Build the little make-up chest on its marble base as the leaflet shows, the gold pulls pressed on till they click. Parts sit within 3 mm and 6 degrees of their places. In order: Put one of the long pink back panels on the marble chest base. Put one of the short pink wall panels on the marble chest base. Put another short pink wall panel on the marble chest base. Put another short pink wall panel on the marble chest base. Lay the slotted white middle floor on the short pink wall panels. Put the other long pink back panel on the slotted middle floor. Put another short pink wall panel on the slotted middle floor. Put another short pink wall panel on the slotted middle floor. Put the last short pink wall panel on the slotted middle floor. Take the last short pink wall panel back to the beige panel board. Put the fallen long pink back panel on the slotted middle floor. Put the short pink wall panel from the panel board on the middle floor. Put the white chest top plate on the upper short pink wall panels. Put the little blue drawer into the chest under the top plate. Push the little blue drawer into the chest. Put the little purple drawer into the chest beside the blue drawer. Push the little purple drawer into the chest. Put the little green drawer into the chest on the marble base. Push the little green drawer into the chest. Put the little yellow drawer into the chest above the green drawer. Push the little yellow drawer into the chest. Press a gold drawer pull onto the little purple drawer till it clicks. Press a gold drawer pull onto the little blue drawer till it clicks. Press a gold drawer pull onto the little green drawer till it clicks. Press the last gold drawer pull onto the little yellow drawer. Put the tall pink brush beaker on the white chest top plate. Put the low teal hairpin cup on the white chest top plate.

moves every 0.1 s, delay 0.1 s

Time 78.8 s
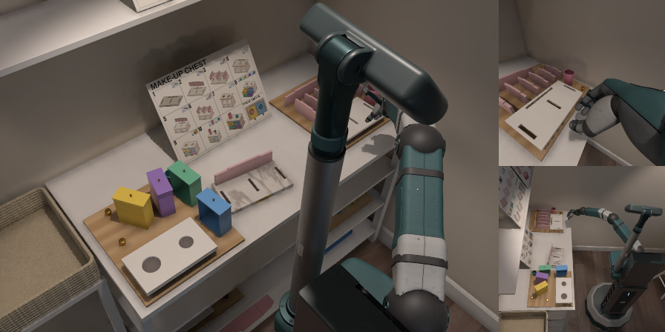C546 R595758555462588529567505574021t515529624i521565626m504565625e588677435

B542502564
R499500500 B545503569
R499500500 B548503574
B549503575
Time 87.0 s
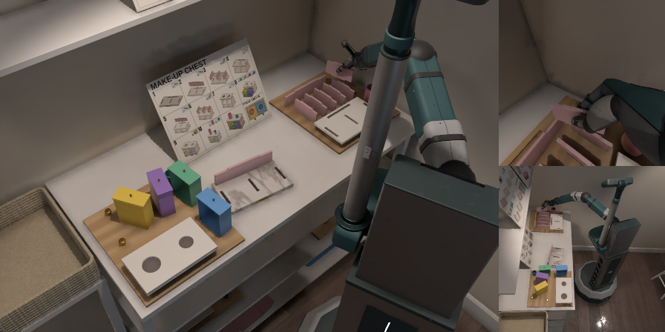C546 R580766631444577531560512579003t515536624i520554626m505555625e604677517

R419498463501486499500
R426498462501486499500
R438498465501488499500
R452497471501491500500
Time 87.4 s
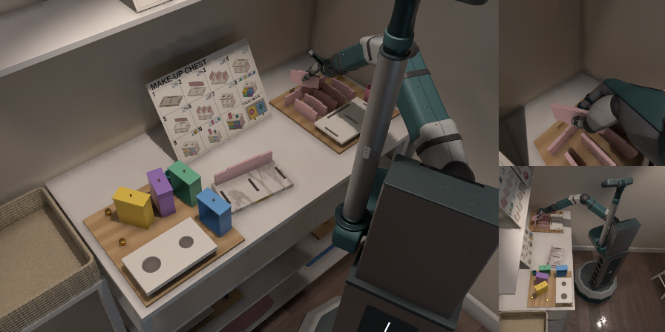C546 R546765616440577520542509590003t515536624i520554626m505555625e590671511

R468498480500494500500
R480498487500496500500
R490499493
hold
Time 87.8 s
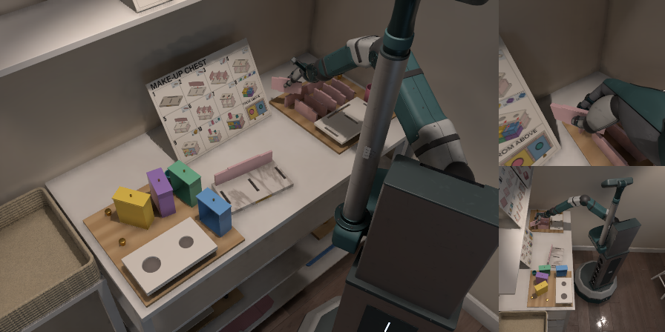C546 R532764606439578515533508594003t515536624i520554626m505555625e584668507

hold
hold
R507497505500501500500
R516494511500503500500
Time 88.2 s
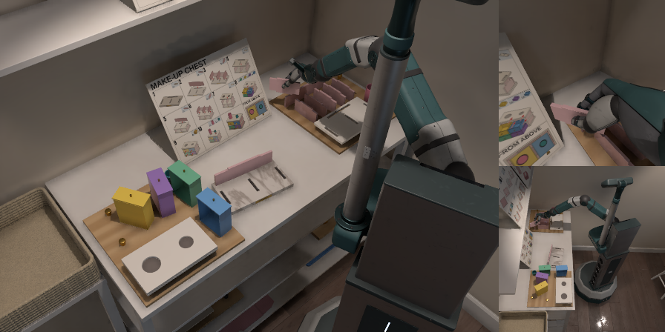C546 R531764606438577515533508594003t515536624i520554626m505555625e584668507

R525490517501504500500
R529488520501505500500
R524490516500504500500
R517493511500503500500
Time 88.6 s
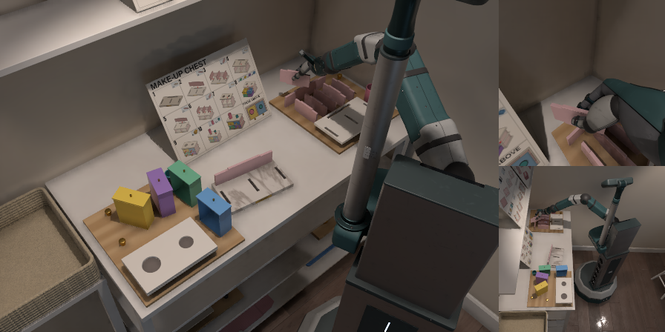C546 R542760613439577519539508592003t515536624i520554626m505555625e588668508

Rt503516495m500495497
R503499501
hold
hold
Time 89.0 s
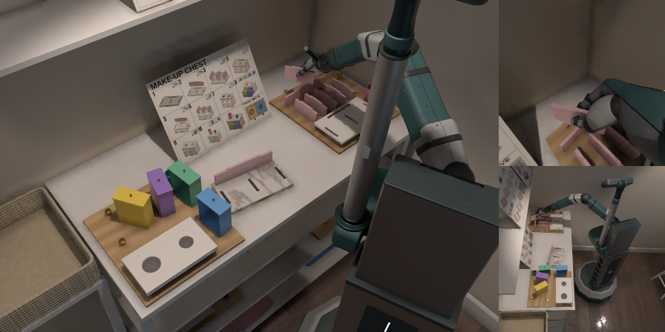C546 R544759615440577520540508591003t515537624i520554626m505555625e590667509

hold
hold
B498500497
B492500487
B483500472
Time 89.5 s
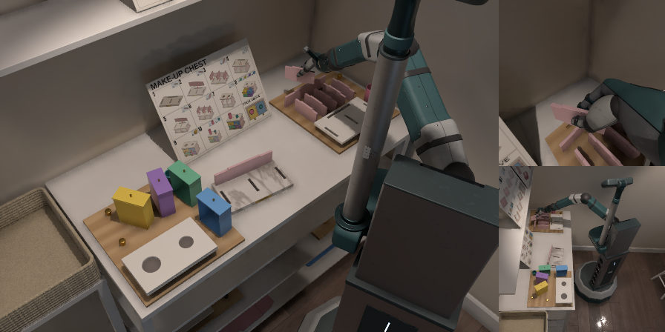C546 R545759615440577520540508591003t515537624i520554626m505555625e590667508

R501499499 B475501454
R502499499 B468502438
B461503428
R501499500 B457504422
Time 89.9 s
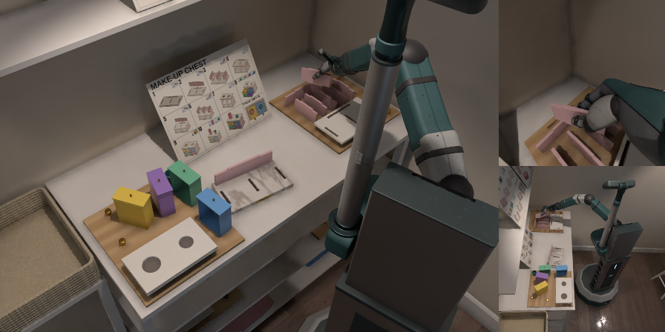C546 R563759611443577527551508585003t515537624i520554626m505555625e593667501

B455505419
B454505419
B455505424
B457505429
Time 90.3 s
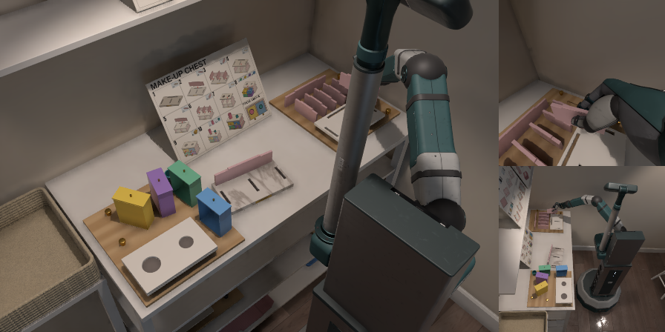C546 R596759600451577540570507571003t515537624i520554626m505555625e600667486

B462504439
R500500500 B469504451
R499500501500500500500 B476503463
B484502478
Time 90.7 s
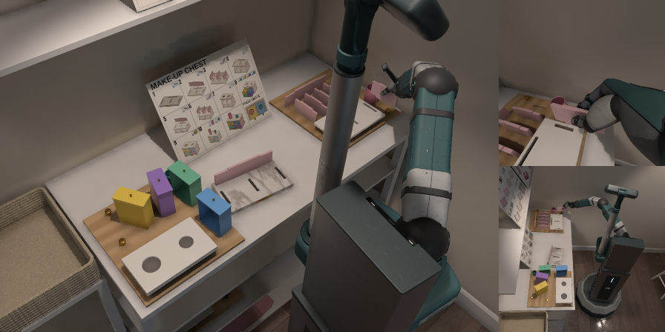C546 R619759586459577548581507558003t515537624i520554626m505555625e603667472

B493502492
R499500500 B496502500
B491502503
B482502505
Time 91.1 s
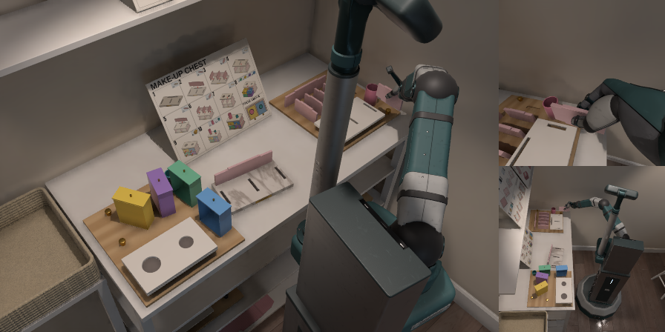C546 R620759583460577549583508556003t515537624i520554626m505555625e602667469

B474502508
B467502512
R500500500 B460501516
B454501519
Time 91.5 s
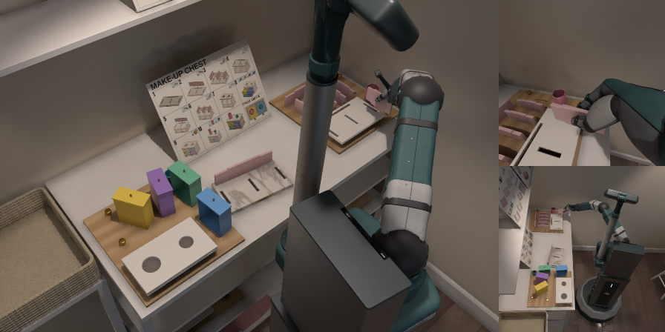C546 R608759577460577549582508556003t515537624i520554626m505555625e592667463

B448500519
B443500521
B438499521
B435499522
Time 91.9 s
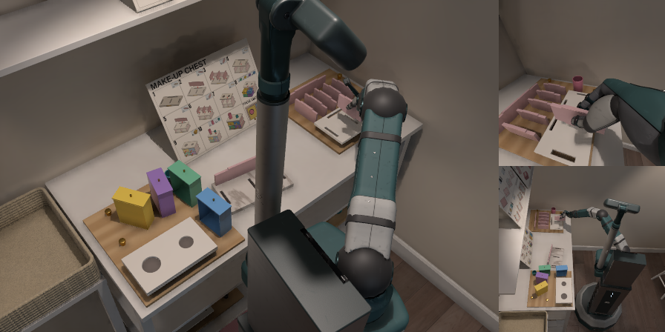C546 R580759567458577547580508559003t515537624i520554626m505555625e570668453

B432498522
B431498522
R499499500 B430498520
B430497519
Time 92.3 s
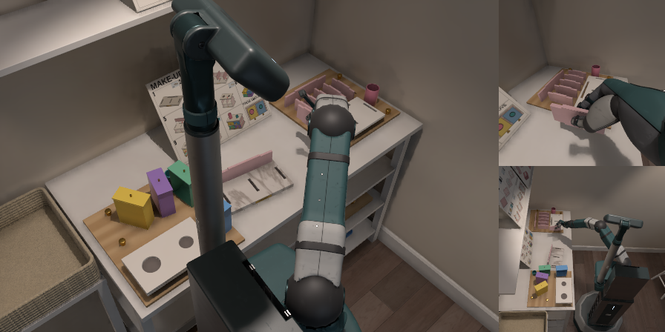C546 R545759552456577545577507563003t515536624i520554626m505555625e541667439

B431497518
R500499499 B433497515
B435498513
B439498511
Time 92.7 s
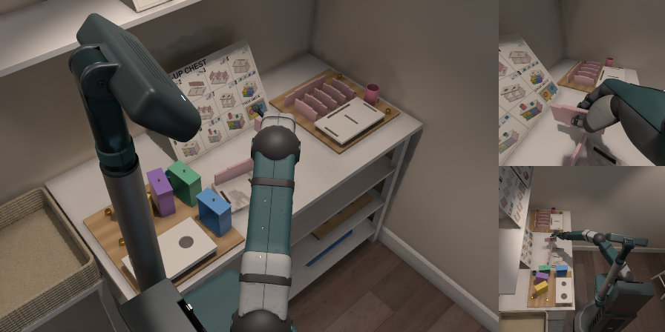C546 R510759536453577543574507567003t515536624i520554626m505555625e511667422

B444498511
B449498510
R501500500500500500500 B454498507
Rt503516495m499496499 B460498505
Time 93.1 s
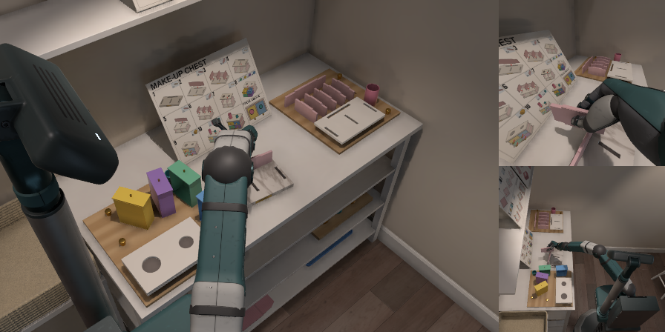C546 R483759522452577541571507570003t515536624i520554626m505555625e488667408

B467499503
B475499501
B483499501
B491499501
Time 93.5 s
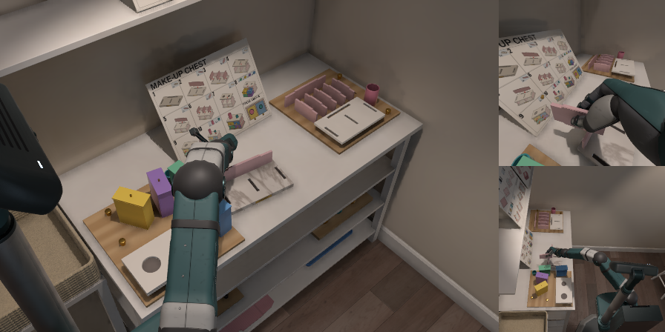C546 R470758513451577541570507571003t515536625i520554626m503555625e475667398

hold
hold
hold
hold
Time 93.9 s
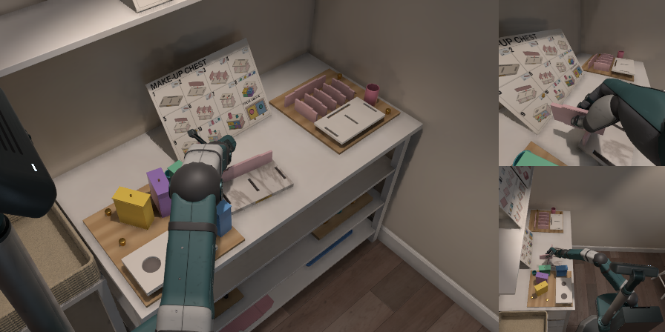C546 R470759513451577541570507571003t515536625i520554626m503555625e473667397

hold
R500500500
hold
hold
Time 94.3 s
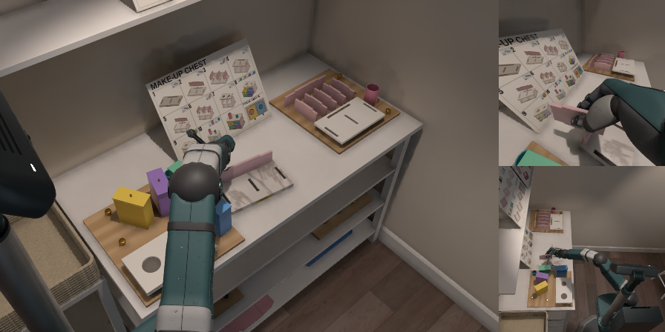C546 R469759513451577540570507571003t515536625i520554626m503555625e473667397

hold
hold
R510502502500501500500 B500500500
R522504505500503500500
R542507509501506499500
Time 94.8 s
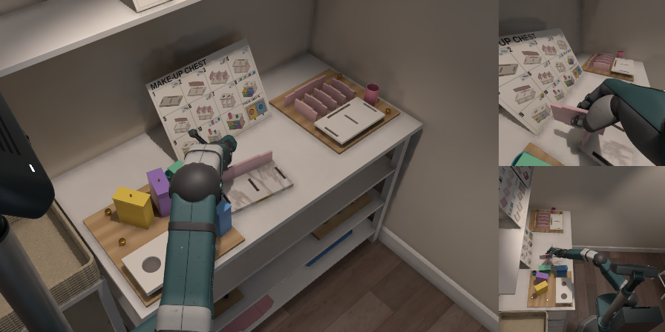C546 R472759513452577541571507570003t515536625i520554626m503555625e474668397

R562508511502508499500
R577506510502510499500
R582506507502510498500
R576515504502509498500
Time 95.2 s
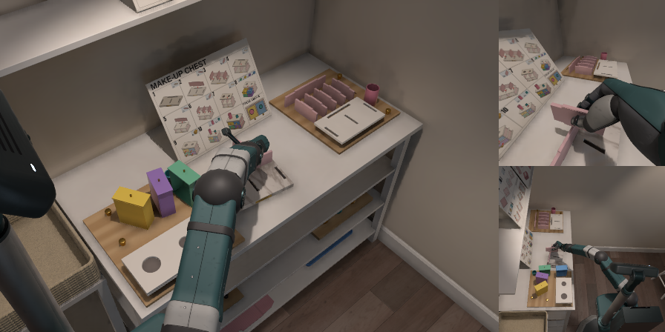C546 R500762518459577548580505560003t515536625i520554626m503555625e484675400

R566525502502508499500
R546530502501506499500t502516494m501497498
R527531503501503500500
R512524503
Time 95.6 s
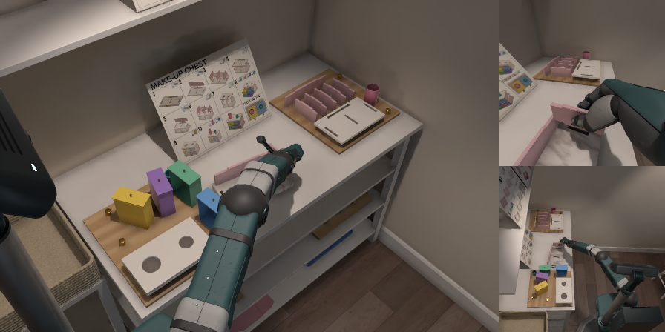C546 R524773520465577553585503552003t515536625i520554626m504555625e495688402

R503515503
R501506501
hold
R500500499500500500500
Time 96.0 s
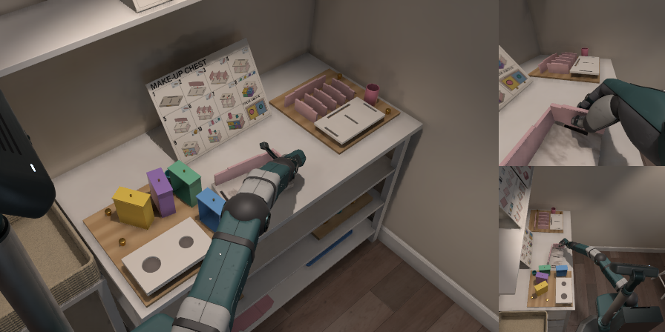C546 R525779521466577554586502551003t515537624i520554626m504555625e496696403

R500500500
hold
hold
R500503500502501501500
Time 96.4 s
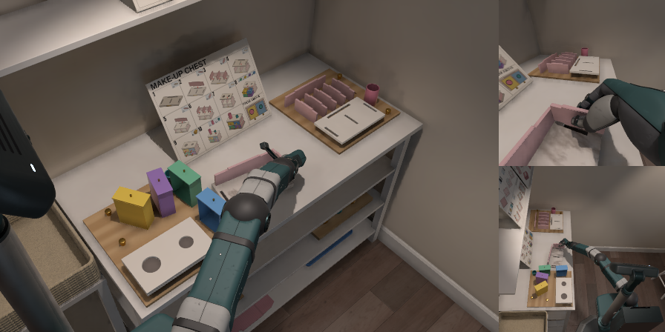C546 R525779521466577554586502551003t515537624i520554626m504555625e496697403

R499506501503502502500
R499508502503502502500
R499508503503501501500
R500507501
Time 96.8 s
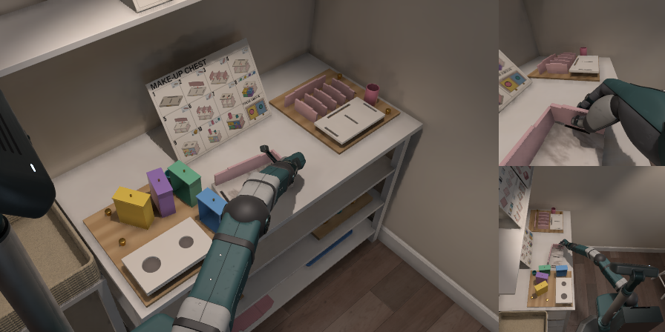C546 R525782522465574558587502549003t515537624i520554626m504555625e496699403

R500506500
R500505500
R500505500
hold
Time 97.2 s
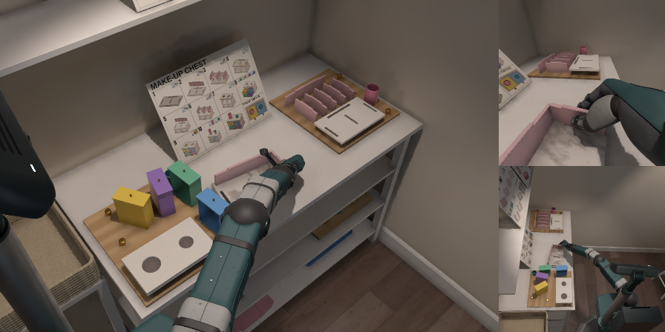C546 R525784522465573558587502549003t515537624i520554626m504555625e496702404

hold
hold
Rt500508498i500493498m500498500
Rt499500500i500499500m500499500
Rt500498500i500502500m500502500
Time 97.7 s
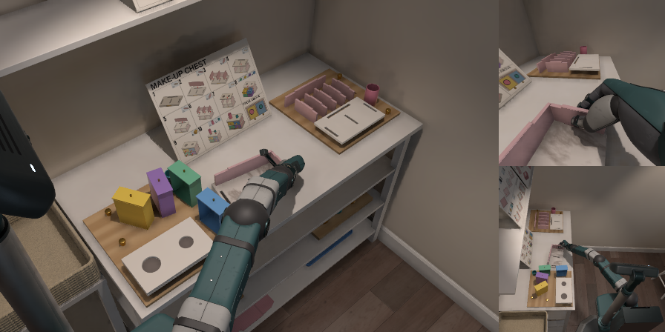C546 R525785523465573558587502549003t516536624i521554626m504555625e496702404

Rt500496499i499506500m500504499
Rt500491499i500514499m500510499
Rt500489499i500516499m500510500
Rt500494500i501508499
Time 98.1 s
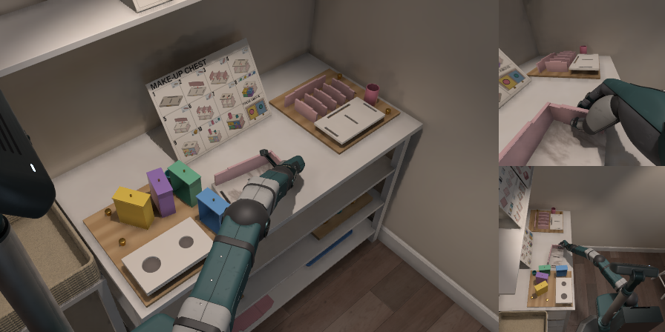C546 R525785522465574558587502549013t515532624i520560626m504560624e496702404

Rm500503501
Ri500498500
Rt500501500
Ri500499500
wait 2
R500491500t500502500i500498500m500499500
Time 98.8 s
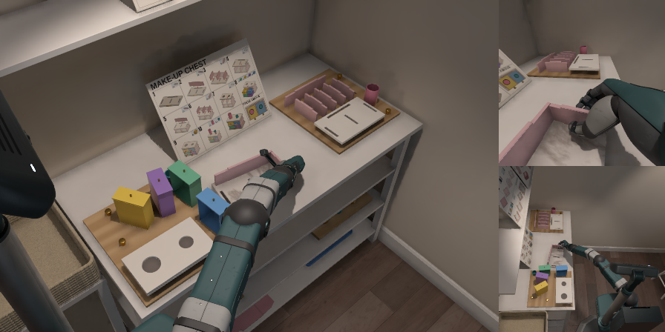C546 R525785522465573558587502549026t515526624i521567625m504567625e496702404

R500481500t501510498i500493498m500497499
R498470498t500503499i500497499m500498499
R494463495499500501500t501510498i500493498m500496499
R485463486497499502500t499499500i500501500m500500501
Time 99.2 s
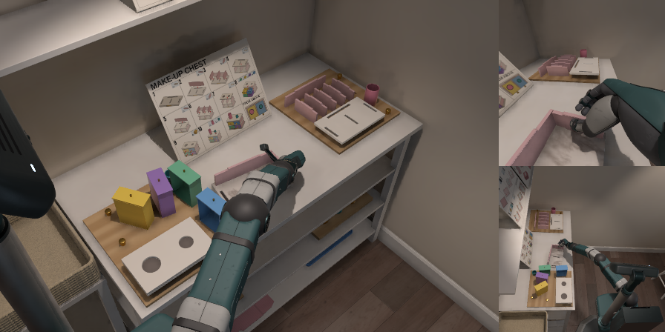C546 R525777522465573559587502549017t516532623i521563624m504565625e496695403

R475468478496498502500t500506499i500497500m500498500
R473473475496498503500t499494502i500505502m500502501
R476479477495499503500
R482485484496499502500
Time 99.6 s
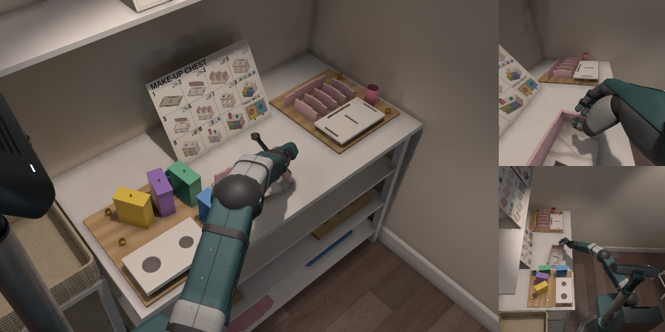C546 R516763514462575555586507550013t516534623i521562625m504564625e492675398

R488491490i500501500
R493496496499500501500
R497499499499500501500
hold
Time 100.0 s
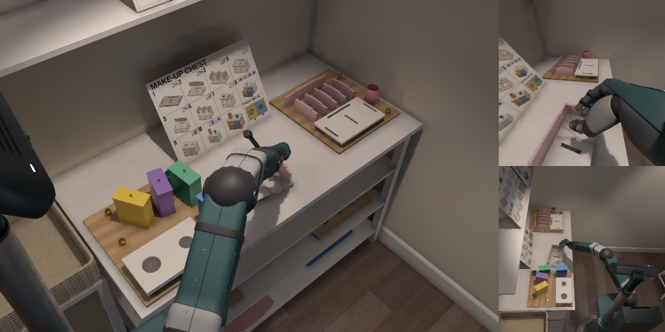C546 R511758508460575552586510551021t515529624i521565625m504565625e489667394

hold
B503500497
B513500489
B528499477
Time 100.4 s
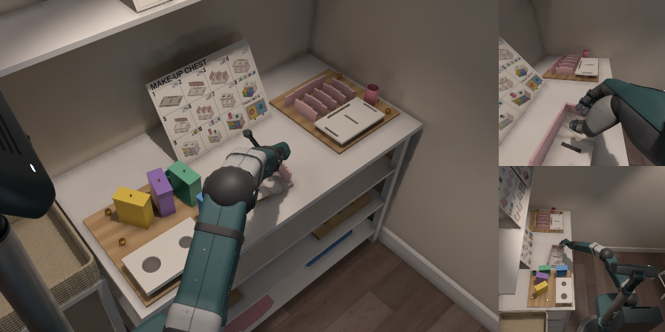C546 R511758508460576552586511551021t515529624i521565625m504565625e490667395

R504502501 B541499467
B550498461
B556498455
R501500500 B559498453
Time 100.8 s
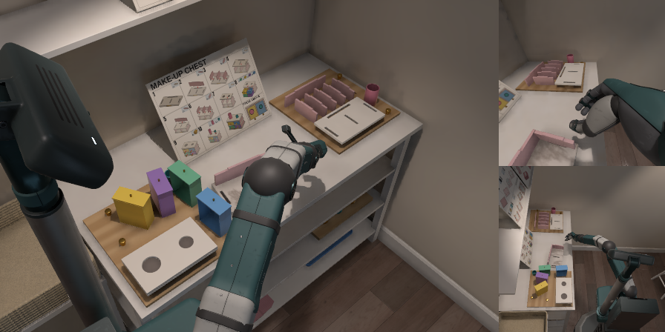C546 R544758512465576555590511542021t515529624i521565625m504565625e511667401

B558498453
B552498456
B542499464
R498498499 B530499475
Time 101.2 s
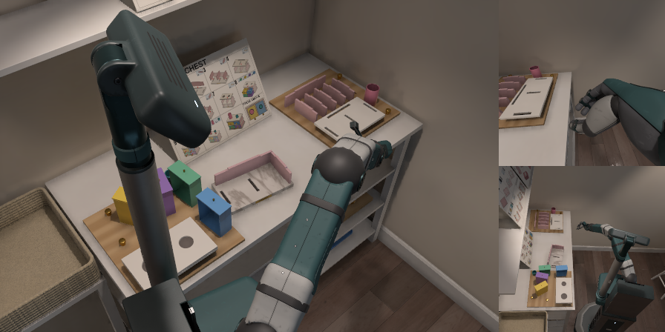C546 R592759513474576560595511528021t515529624i521565625m504565625e543668407

B516500486
R498499500 B507500497
B507500505
B515500510
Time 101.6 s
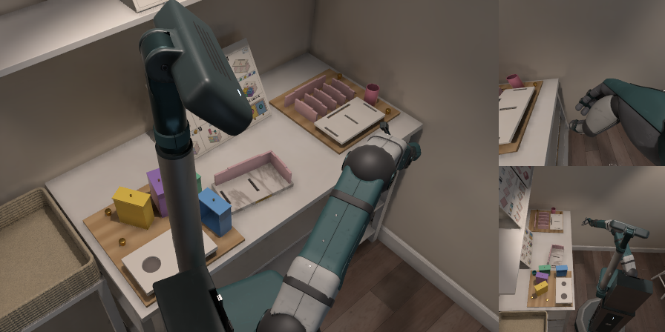C546 R608759512476576561596511524021t515529624i521565625m504565625e554668409

B524500515
B533500521
B540501527
R499500501 B546501532
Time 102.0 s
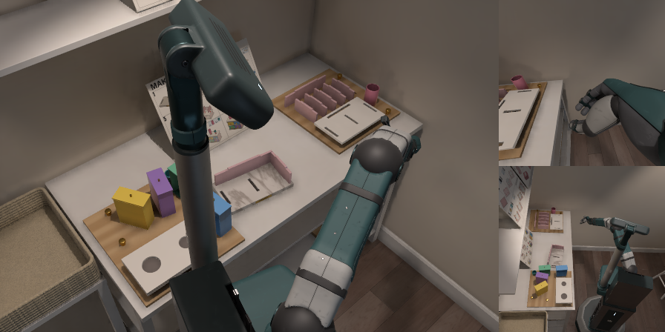C546 R609758520474576560595511528021t515529624i521565625m504565625e561668415

B553502534
B558502537
B562502539
B565502541
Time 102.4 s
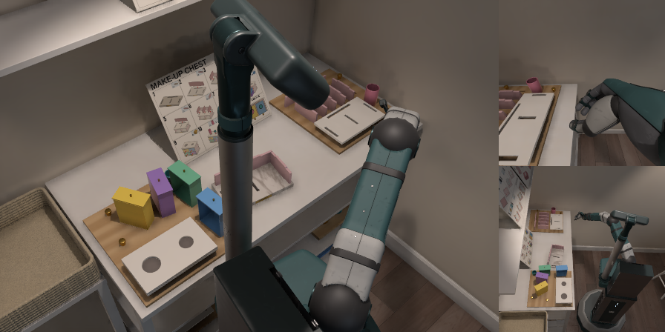C546 R610758541467576557592511538021t515529624i521565625m504565625e573667431

B568503544
B569503545
B569503543
B568503542
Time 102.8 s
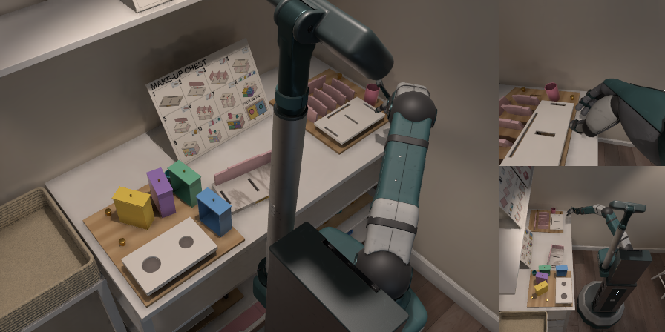C546 R609758567460576552586511550021t515529624i521565625m504565625e586667453

B566503542
B563503539
B560502537
B555502533
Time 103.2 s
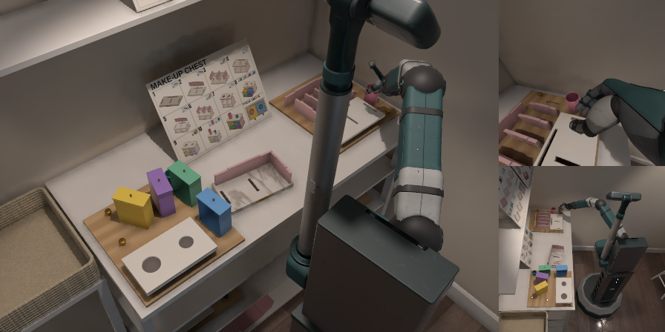C546 R604758592454576546579511561021t515529624i521565625m504565625e597668476

B548502531
B542502526
B535501521
B528501515
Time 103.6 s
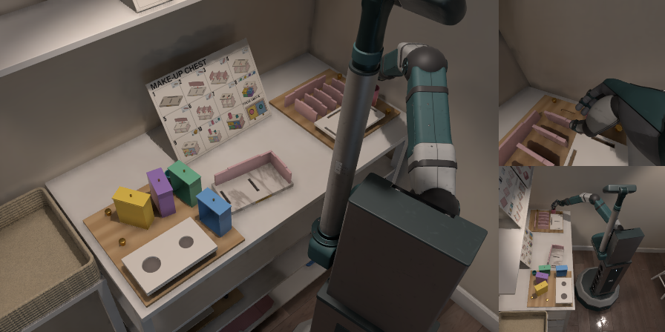C546 R598758611449576541572511568021t515529624i521565625m504565625e603668495

R501499499 B520501512
B511501507
hold
hold
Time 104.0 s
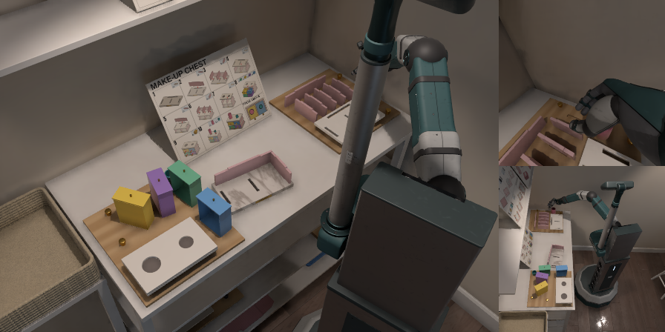C546 R597759619448576539570511571021t515529624i521565625m504565625e605668503

hold
hold
R498505503 B500500500
R495511507
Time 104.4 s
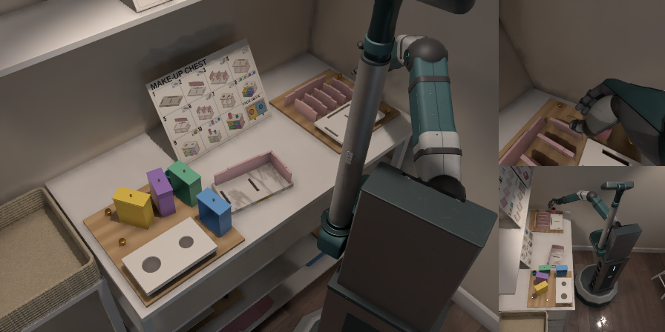C546 R597758619448576540570511571021t515529624i521565625m504565625e605667503

R491520513499499501500
R488526518498499501500
R487526518498499500500
R489522515499499500500
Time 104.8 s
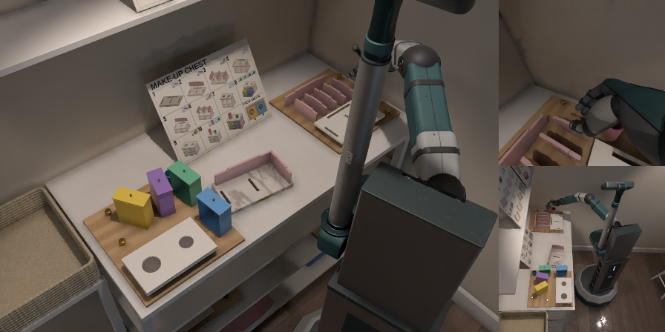C546 R593766624447576538569513571021t515529624i521565625m504565625e604677508

R493516510
R496510505500500500500
R498504502
hold
